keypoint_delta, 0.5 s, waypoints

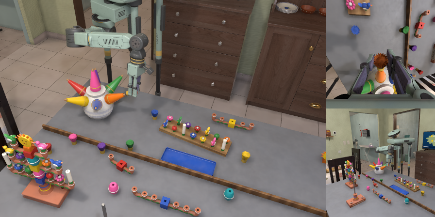R -110 873 1112, -9 97 -21, -46 -22 -86, 31. Base. Camera 1085, 2 66 75, 100 -3 0

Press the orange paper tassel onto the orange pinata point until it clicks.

R495504502498498495503500504 B500500500
